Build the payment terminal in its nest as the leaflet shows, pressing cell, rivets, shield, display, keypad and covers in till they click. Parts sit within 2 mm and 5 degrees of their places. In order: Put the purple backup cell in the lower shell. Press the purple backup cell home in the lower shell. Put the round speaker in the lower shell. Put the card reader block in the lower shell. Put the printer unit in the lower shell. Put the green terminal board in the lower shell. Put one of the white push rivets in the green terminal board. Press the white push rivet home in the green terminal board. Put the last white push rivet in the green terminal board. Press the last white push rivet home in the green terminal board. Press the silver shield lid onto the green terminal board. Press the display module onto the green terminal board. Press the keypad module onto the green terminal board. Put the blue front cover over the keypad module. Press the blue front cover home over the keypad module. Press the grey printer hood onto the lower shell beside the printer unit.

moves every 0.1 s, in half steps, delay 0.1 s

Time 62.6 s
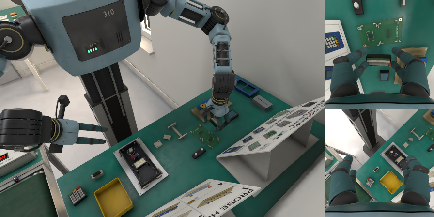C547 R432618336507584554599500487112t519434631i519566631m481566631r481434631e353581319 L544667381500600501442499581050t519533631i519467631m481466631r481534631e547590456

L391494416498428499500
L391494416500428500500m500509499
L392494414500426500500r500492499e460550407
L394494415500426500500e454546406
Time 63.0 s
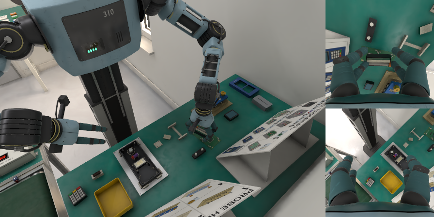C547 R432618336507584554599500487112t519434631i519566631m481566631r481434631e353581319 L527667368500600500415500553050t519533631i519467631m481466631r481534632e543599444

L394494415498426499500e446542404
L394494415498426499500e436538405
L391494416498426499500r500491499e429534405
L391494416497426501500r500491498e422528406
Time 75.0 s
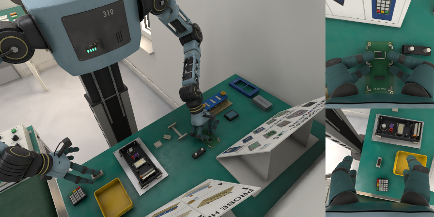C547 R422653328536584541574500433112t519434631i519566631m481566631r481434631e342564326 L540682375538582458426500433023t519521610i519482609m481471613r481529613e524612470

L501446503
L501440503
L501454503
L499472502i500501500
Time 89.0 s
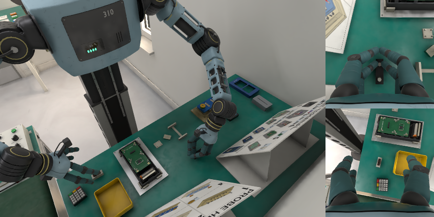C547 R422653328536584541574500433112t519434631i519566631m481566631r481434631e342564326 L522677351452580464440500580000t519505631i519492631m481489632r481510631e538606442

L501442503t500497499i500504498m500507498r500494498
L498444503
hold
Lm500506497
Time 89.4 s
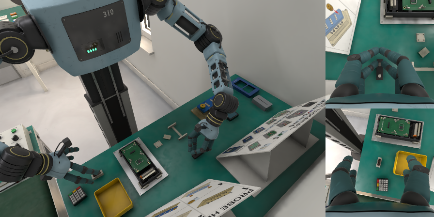C547 R422653328536584541574500433112t519434631i519566631m481566631r481434631e342564326 L522669351453580463439500580000t519505631i519492631m481490632r481511632e540603444

Lt500498498
Li500504498
L501498503
Lt500498499i500503498
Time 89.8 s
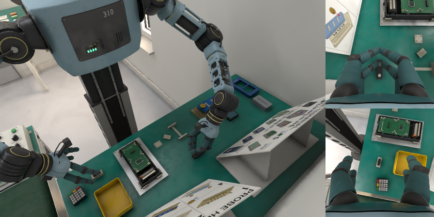C547 R422653328536584541574500433112t519434631i519566631m481566631r481434631e342564326 L522667351452580464440500580000t519505631i519492631m481490631r481511632e540602445

L492498502
L476498502500504500500e503496495
L451498505500510500500
L425496506500514500500
L401494509500520500500
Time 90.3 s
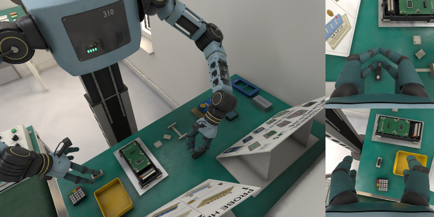C547 R422653328536584541574500433112t519434631i519566631m481566631r481434631e342564326 L519667351452580465441500581000t519505630i519492630m481490631r481511632e541602444

L380494511500524500500
L366494510500526500500
L359494511501528503500
L356494511501528503500
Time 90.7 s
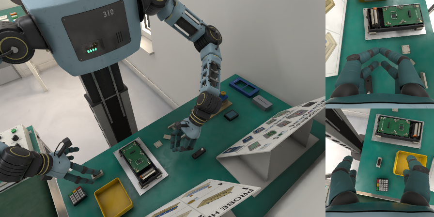C547 R422653328536584541574500433112t519434631i519566631m481566631r481434631e342564326 L502667352448580470451500587000t519505630i519492630m481490631r481511632e539604443

L356492511499528502500
L356492511500528500500
L358492512500528500500
L358492512500528500500
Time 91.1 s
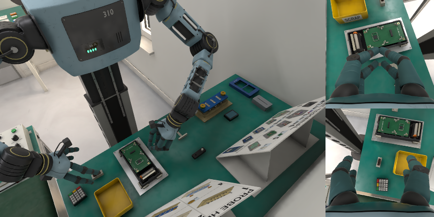C547 R422653328536584541574500433112t519434631i519566631m481566631r481434631e342564326 L480666354444580479464500593000t519505630i519492630m481490631r481511632e535608437

L360494513500528500500
L365496512499526502500e452522439
L380500511499524502500
L406508509499518502500
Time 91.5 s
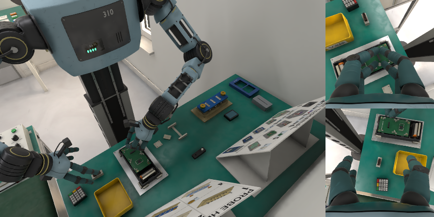C547 R422653327536584541574500433112t519434631i519566631m481566631r481434631e342564326 L457665355442580488479499598000t519505630i519492630m481490631r481511632e528613428

L439518507500512500500
L467522507
L485516506500504500500
hold
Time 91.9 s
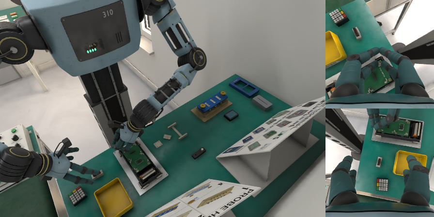C547 R422653327536584541574500433112t519434631i519566631m481566631r481434631e342564326 L445667356441580493487499599000t519505630i519492630m481490631r481511632e522615422

hold
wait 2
L500500500
L500500500498500499500
L500502500
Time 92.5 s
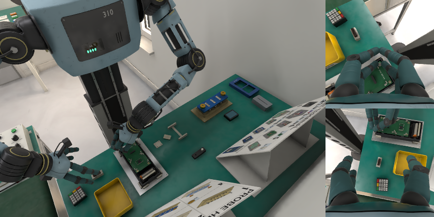C547 R422653327536584541574500433112t519434631i519566631m481566631r481434631e342564326 L444669356440580493488499599000t519505630i519492630m481490631r481511632e521615422

L500506500
L502510501
L501512503
L501512503
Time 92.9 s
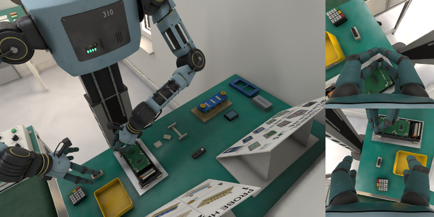C547 R422653327536584541574500433112t519434631i519566631m481566631r481434631e342564326 L444669356441580493488500599000t519505630i519492630m481490631r481511632e521615422

L501512503
L501510503
L501508503m500506498
L501498503t500499499i500502499m500505498r500495498
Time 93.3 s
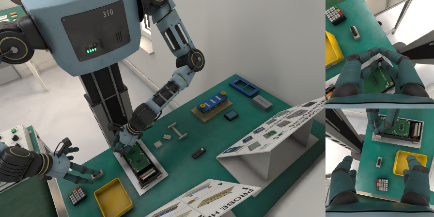C547 R422653328536584541574500433112t519434631i519566631m481566631r481434631e342564326 L444671356441580493488500599000t519505630i519492630m481490631r481511632e520616422

Lt500504500i500498500m500500499r500499499
Lt500510501i500493501m500496500r500504500
Lt500510501i500492501m500494500r500505500
Lr500505500
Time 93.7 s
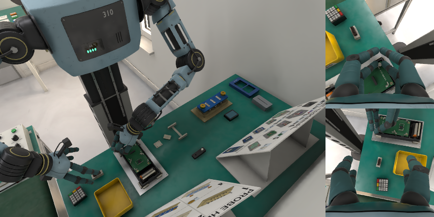C547 R422653327536584541574500433112t519434631i519566631m481566631r481434631e342564326 L444671356441580493488500599003t519509631i519490630m481489631r481512631e520616422

hold
hold
hold
hold
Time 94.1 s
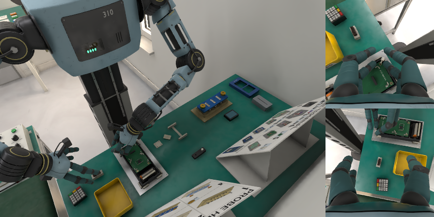C547 R422653328536584541574500433112t519434631i519566631m481566631r481434631e342564326 L444671356441580493488500599016t519516631i519484631m481484631r481516631e520616422

L501496503
L500492504
L500490504
L500490504
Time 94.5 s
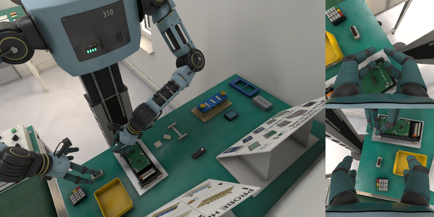C547 R422653327536584541574500433112t519434631i519566631m481566631r481434631e342564326 L444670356441580493488500599016t519516631i519484631m481484631r481517631e521616422

hold
hold
hold
Lt500494500i500506500m500505500r500494500
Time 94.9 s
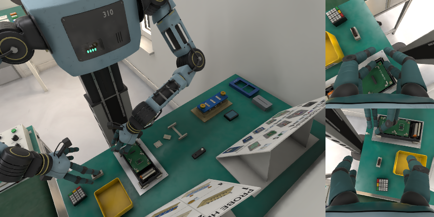C547 R422653327536584541574500433112t519434631i519566631m481566631r481434631e342564326 L444669356441580493487500599016t519516631i519484631m481484631r481517631e521615422

hold
Lm500505500r500494500
Lt500494500i500506500m500505500r500494500
Lt500494500i500506500m500505500r500494500
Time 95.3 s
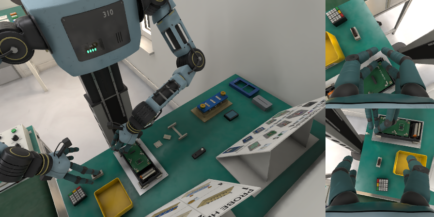C547 R422653327536584541574500433112t519434631i519566631m481566631r481434631e342564326 L444669356441580493488500599005t519510631i519489631m481488631r481511631e521615422

Lt500494500i500506500m500505500r500494500
Lm500505500
L501504503t500496499i500505498m500504499r500495498
L501508503t500496498i500507497m500505498r500494497
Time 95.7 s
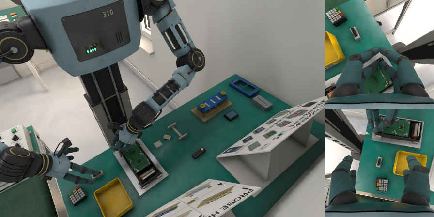C547 R422653327536584541574500433112t519434631i519566631m481566631r481434631e342564326 L444669356441580493488500599000t519506632i519493632m481493632r481506632e521615422

L498512503i500506497m500504498r500495497
L498514503i500506498r500495498
L501514503t500496498i500507497m500505498r500494498
L501512503t500495498i500508497m500506498
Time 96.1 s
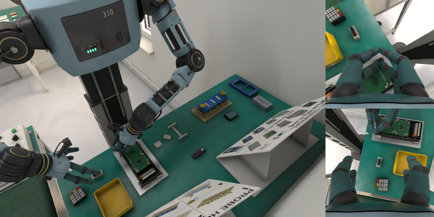C547 R422653327536584541574500433112t519434631i519566631m481566631r481434631e342564326 L444671356441580493488500599000t519505632i519493632m481493631r481506631e520616422

L501508503
L501502503i500507497r500494497
L501496503t500497498i500506497m500505498r500495497
L501490503m500504498r500495498
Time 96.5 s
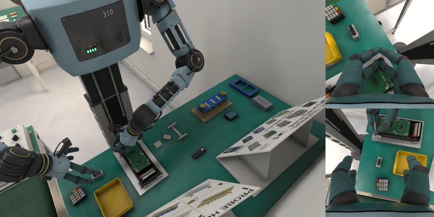C547 R422653327536584541574500433112t519434631i519566631m481566631r481434631e342564326 L444672356441580493488500599000t519505632i519493632m481493631r481505632e520616422

L501486503
L501484503m500505497r500494497
L501484503r500494497
L501486503
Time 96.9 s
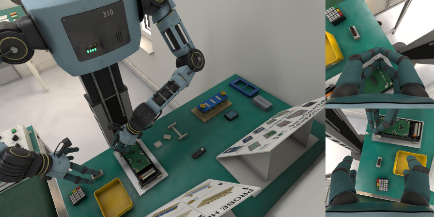C547 R422653327536584541574500433112t519434631i519566631m481566631r481434631e342564326 L444671356441580493488500599000t519506631i519494631m481493631r481505631e520616422

Lm500505498
Li500505497
Lt500497498r500495498
Lm500504498
Li500505498r500496498
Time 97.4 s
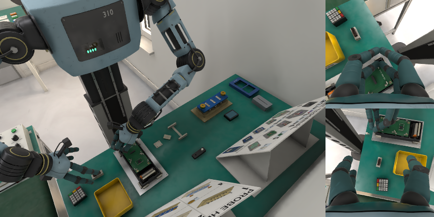C547 R422653327536584541574500433112t519434631i519566631m481566631r481434631e342564326 L444669356441580493488500599000t519506631i519493631m481493631r481505631e521616422

Lt500498499
Li500504498
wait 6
Lr500496498
Rt500502500i500498500m500498500r500502500
R503502511495494504500t500512500i500488500m500488500r500512500 L510490508500496500500t500500499i500501499m500501499r500499499
R509506521488484509500 L524476511500490500500t500507500i500494500m500495500r500506500
R514512533482474515500t500511500i500489500m500489500r500511500 L552474522500480500500t500513500i500488500m500489500r500512500
R517514539477468517500t500511500i500490500m500489500r500510500 L578480532500470500500t500512501i500488501m500489501r500513501
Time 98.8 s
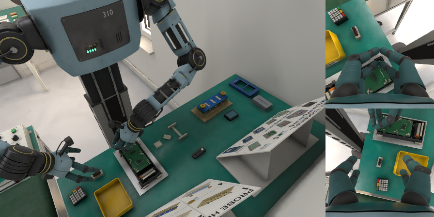C547 R422654329532586540577500436095t519445631i519556632m481556631r481444632e342566326 L446667357441580491485500599002t519510630i519491630m481491631r481508631e522615423

R518516542473464519500t500511497i500489499m500489499r500511499 L600490542499462502500r500509500
R519516545470464517500t500511493i500489495m500489495r500511495 L615494548499456502500t500502500i500496500m500497500
R519518545468464516500t500514485i500489489m500489488r500511489 L621496549500452500500i500499500
R517518544467464514500t500515483i500483482m500483482r500517482 L626498550500450500500t500499500
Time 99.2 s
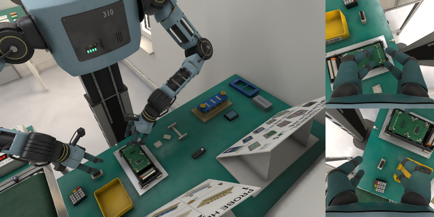C547 R424657335517593532588501452069t519458627i519544629m481544629r481456629e344576326 L461665362444580479465500594022t519519631i519481631m481482631r481518631e530613437

R517518544467462514500t500513486i500485484m500486484r500515484 L626498550500450500500i500501500r500499500
R517518544468462512500t500509491i500488488m500489488r500512488 L626498550500450500500t500499500e541434608
R520518543466462511500t500509495i500492492m500491492r500509492 L625498551500450500500m500501500
R520520543466464508500t500509498i500492496m500492496r500508496 L626498550500450500500t500499500i500501500r500499500
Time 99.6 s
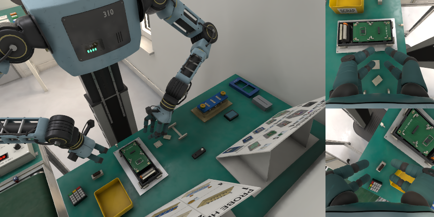C547 R426660341505598518596500471037t519474610i519527612m481528612r481473612e348588327 L481665369451580465441500581020t519518631i519482631m481482631r481518631e537605455

R520522543465464506500t500504499i500491497m500491498r500509497 L626498550500450500500
R520524543465464506500t500504500i500498499m500496499r500503499 L626498550500450500500
R519524545466462504500t500501500i500498499r500502499 L624498549500450500500
R519524545465462501500t500505498i500495497m500495497r500505497 L624498549500450500500
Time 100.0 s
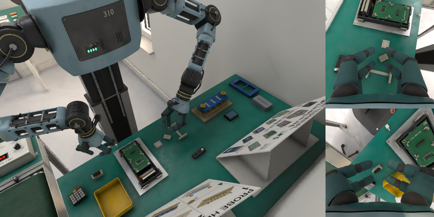C547 R429664348500600500600500491023t519481609i519520609m481520609r481480609e355599329 L501665377462580453422500562019t519517631i519482631m481483631r481517631e541593469

R515520547466462499500t500501500i500499500m500499500r500501500 L618498547500452500500
R510516547464464498500t500503498i500495497m500494497r500506497 L611500544500456500500
R508514548465464497500t500499501i500500501m500500501r500500501 L592506536498464499500
R507514545464462494500 L569516527498472499500
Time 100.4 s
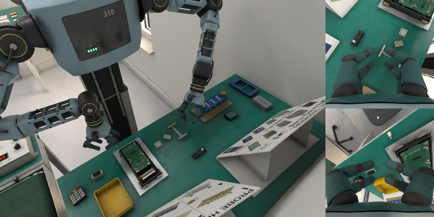C547 R432668354502598481599500511017t519484608i519517607m481517607r481484607e361608333 L520665384475580445409499540019t519517631i519483631m481483631r481517631e542581477

R507514545465462492500 L543518517
R510516544466462490500r500499501 L522514510501490498500
R510518544467462489500
R510520544468462487500 L501502503
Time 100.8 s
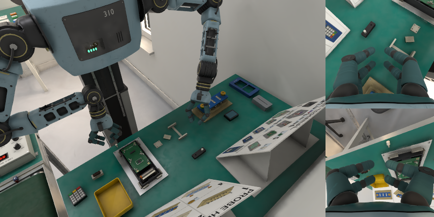C547 R434670361511593465595501531019t519483609i519518609m481517609r481483609e364613337 L527667387481580443405500531019t519517631i519483631m481483631r481517631e542578479

R510530544471464486500
R509542542472464484500
R507554533477472487500
R503560523487480490500
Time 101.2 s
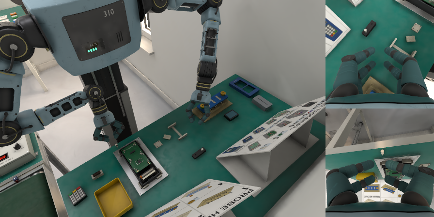C547 R436675367525585453587501549019t519483609i519518609m481517609r481483609e366616341 L527667387482580443405500531019t519517631i519483631m481483631r481517631e542578479

R500550512494490494500
hold
hold
R497504501
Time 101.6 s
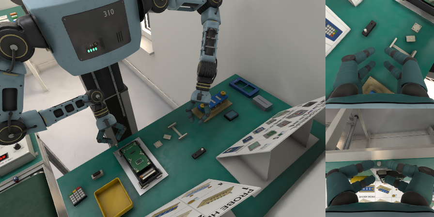C547 R436682369531582451584500554019t519483609i519518609m481517609r481483609e367618343 L527667387482580443405500531019t519517631i519483631m481483631r481517631e542578479

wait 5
R498500499 L497498498
hold
hold
hold
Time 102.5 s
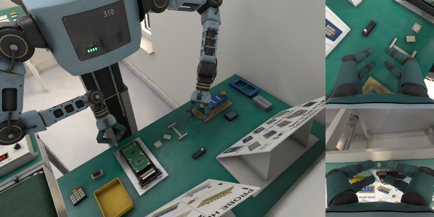C547 R436682369531582452584500554019t519483609i519518609m481517609r481483609e367618343 L527667387482580443405500531019t519517631i519483631m481483631r481517631e542578479

hold
R496504500
R496508500
R496512500500498500500
R497514498
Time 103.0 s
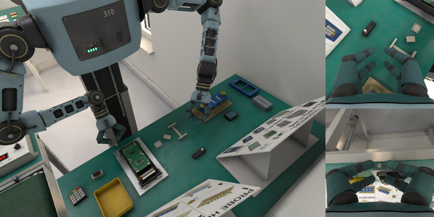C547 R436683369531582452584500554019t519483609i519518609m481517609r481483609e367618343 L527667386482580443405500531019t519517631i519483631m481483631r481517631e542578479

R498516499e507502495
R498516499
R497516501
R497516501
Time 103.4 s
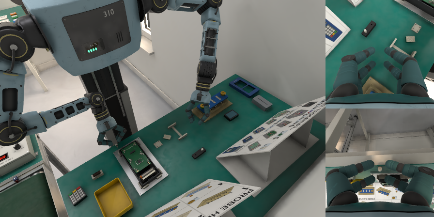C547 R436686368531582452584500555019t519483609i519518609m481517609r481483609e367618343 L527667386482580443405500531019t519517631i519483631m481483631r481517631e542578479

R497516501
R497514501
R497514501
R497512501
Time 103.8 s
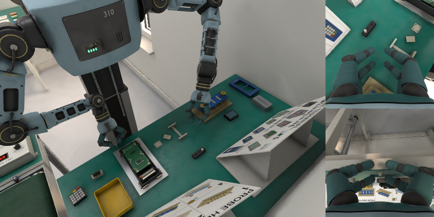C547 R436688368531582452584500555019t519483609i519518609m481517609r481483609e368619343 L527667386482580443405500531019t519517631i519483631m481483631r481517631e542578479

R497512501
R497510501
R497508501
R497500501
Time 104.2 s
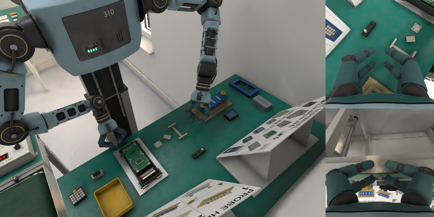C547 R436690368532582452584500555019t519483609i519518609m481517609r481483609e368619344 L527667386482580443405500531019t519517631i519483631m481483631r481517631e542578479

Rm500500501
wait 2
Rr500500501
hold
Rt500502500i500498500m500498500r500502500
Rt500505500i500495500m500495500r500505500
R500500500
Rt500505500i500495500m500495500r500505500
Rt500505500i500495500m500495500r500505500
